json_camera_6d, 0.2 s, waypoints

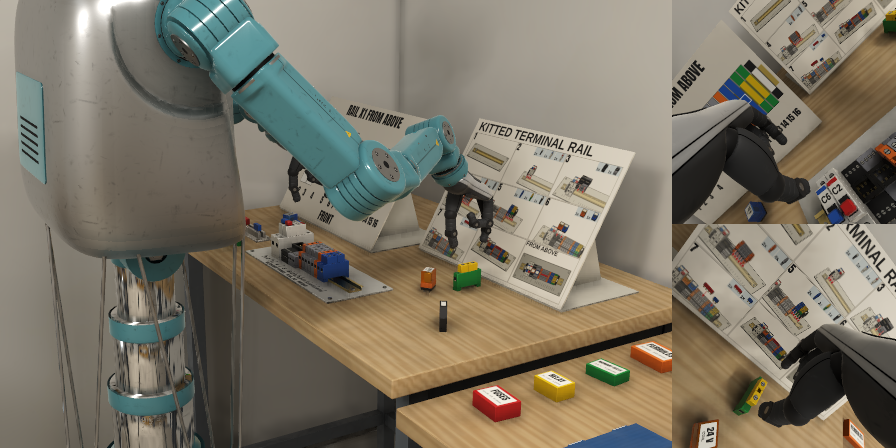R 242 26 1684, 0 96 27, 86 -13 49, 34, tips 15 13 124, 15 81 125, 6 43 74. L -48 -62 1884, 0 96 28, -89 13 -44, 35, tips 15 -12 124, 15 -81 125, 6 -44 74. Base. Camera 1402, 0 -96 -27
{"right": {"position": [0.242, 0.026, 1.684], "rotation": [-0.504, -0.235, 0.831, 0.864, -0.134, 0.486], "gripper": 0.034, "thumb": [0.015, 0.013, 0.124], "index": [0.015, 0.081, 0.125], "middle": [0.006, 0.043, 0.074]}, "left": {"position": [-0.048, -0.062, 1.884], "rotation": [0.459, 0.244, -0.854, -0.888, 0.128, -0.441], "gripper": 0.035, "thumb": [0.015, -0.012, 0.124], "index": [0.015, -0.081, 0.125], "middle": [0.006, -0.044, 0.074]}, "base": [0.000, 0.000, 0.000]}

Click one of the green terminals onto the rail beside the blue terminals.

{"right": {"position": [0.244, 0.028, 1.686], "rotation": [-0.504, -0.235, 0.831, 0.864, -0.140, 0.484], "gripper": 0.034, "thumb": [0.015, 0.013, 0.124], "index": [0.015, 0.081, 0.125], "middle": [0.006, 0.043, 0.074]}, "left": {"position": [-0.048, -0.062, 1.884], "rotation": [0.459, 0.244, -0.854, -0.888, 0.128, -0.441], "gripper": 0.035, "thumb": [0.015, -0.012, 0.124], "index": [0.015, -0.081, 0.125], "middle": [0.006, -0.044, 0.074]}, "base": [0.000, 0.000, 0.000]}
